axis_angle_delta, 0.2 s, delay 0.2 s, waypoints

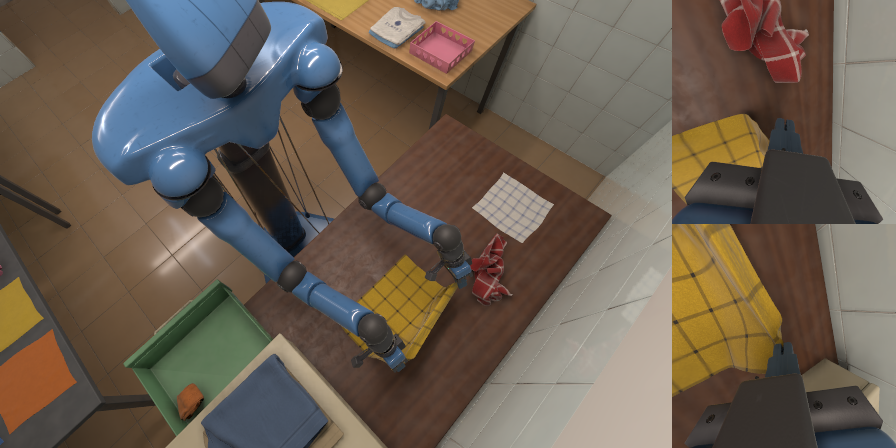R 713 -130 135, 47 0 -88, 88 -13 46, 2. L 693 191 136, 47 0 -88, 83 -34 44, 2. Base. Camera 686 -232 1232, -35 24 -90, 70 71 -8

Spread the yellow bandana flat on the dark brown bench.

right position: 0.0 0.0 -1.5; rotation: -0.49 -0.65 -0.58 0.3; gripper: 0.0
left position: 0.0 0.0 -1.5; rotation: -0.49 -0.35 0.80 0.5; gripper: 0.0
base: 0.0 0.0 0.0
